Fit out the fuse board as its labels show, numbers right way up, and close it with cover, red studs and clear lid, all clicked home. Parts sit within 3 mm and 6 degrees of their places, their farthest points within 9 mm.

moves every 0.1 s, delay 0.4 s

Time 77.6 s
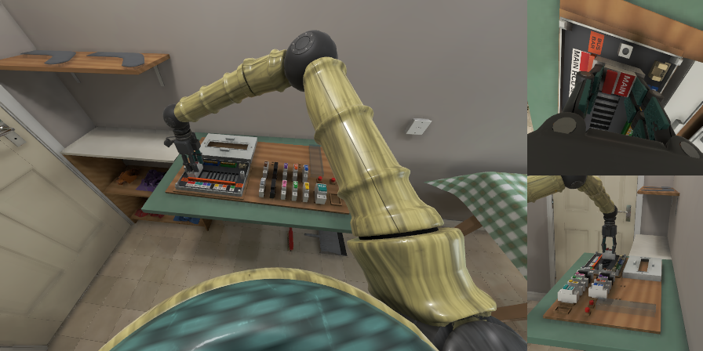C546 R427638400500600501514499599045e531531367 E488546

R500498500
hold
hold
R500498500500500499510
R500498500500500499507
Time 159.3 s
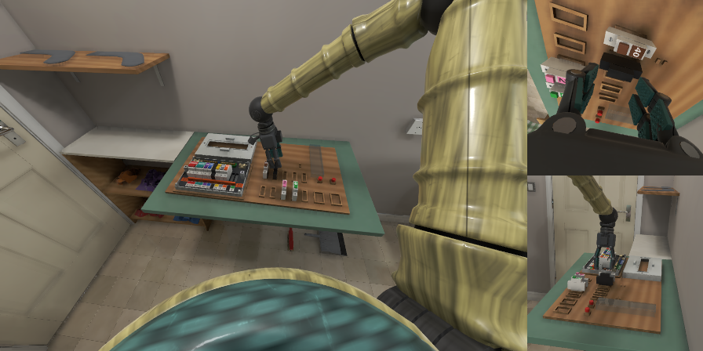C546 R520630400527596496513500599060e586502351 E488546

hold
hold
R500504500
R500510501500499500500
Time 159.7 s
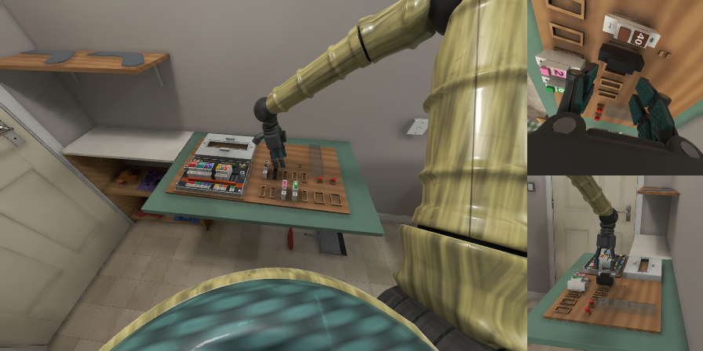C546 R523630400527596496513500599060e587502350 E488546

R500514501
R499513501
R499508500
R500504500
hold
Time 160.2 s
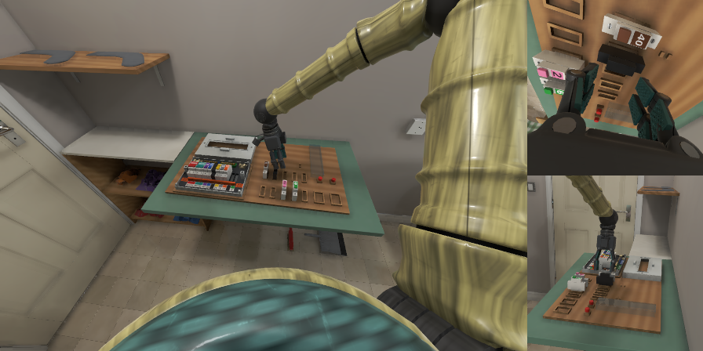C546 R523632400528596496513500599060e587503351 E488546

hold
R499499499500500500460
R499499499500500500460
R500500500500500500460
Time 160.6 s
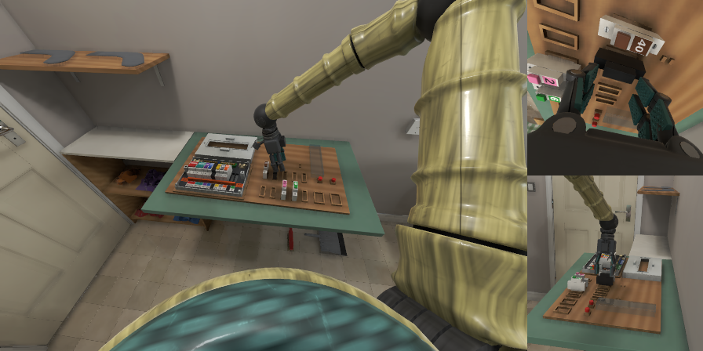C546 R523637401528596497513500599060e585505353 E488546

R500500500500500500460
R500500500500500500490
R500500500500500500490
R500500500500500500490
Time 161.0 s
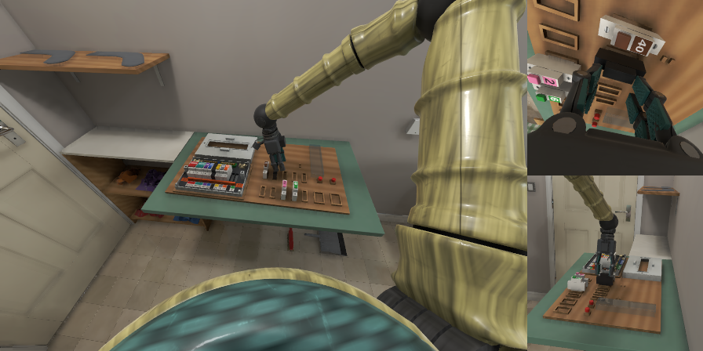C546 R523637401528596497513500599044e585505353 E488546

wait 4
R499494500
R499486500
R499472499e509489489
R498460499e510485485
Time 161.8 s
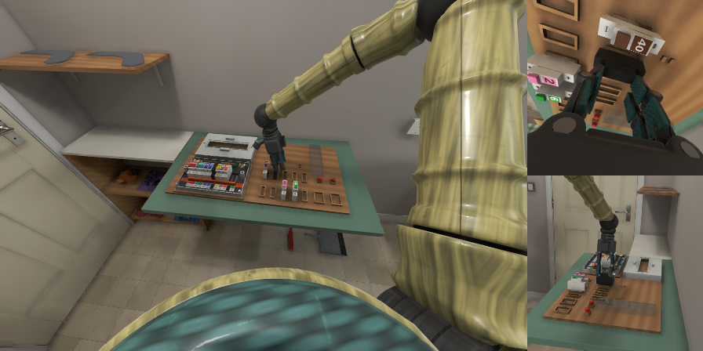C546 R523637401527596496513500599044e586505353 E488546

R488455498e501482486
R475460496e488484490
R459476494e473490499
R448493492e461498507
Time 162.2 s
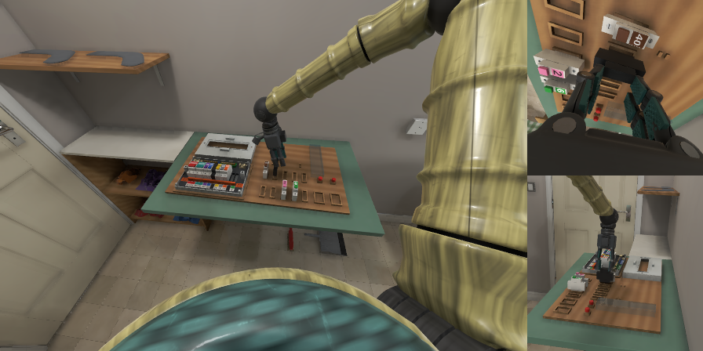C546 R523628401527596497512500599044e587502350 E488546

R444504491e455502511
R444506491e455505510
R444506491e455506509
R447507491e457508508
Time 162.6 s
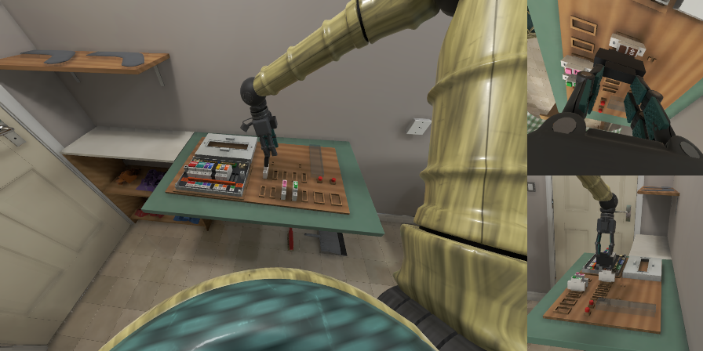C546 R510614399528596496513500599044e583496346 E488546

R458517494e464512509
R471527497e472516511
R482529499e479516511
R489524501e486513508
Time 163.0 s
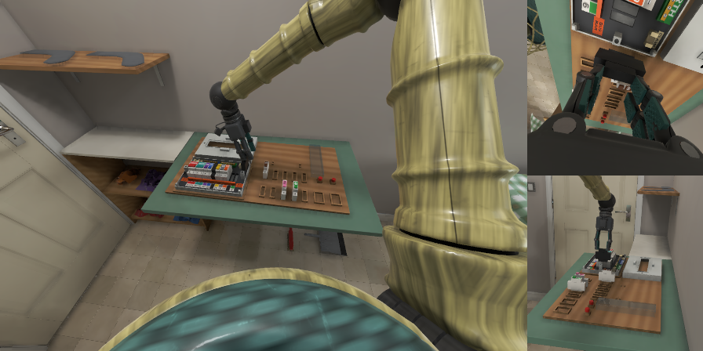C546 R486617394528596496513500599044e563497350 E488546

R494515501e493509505
R498507500
R501503500
hold
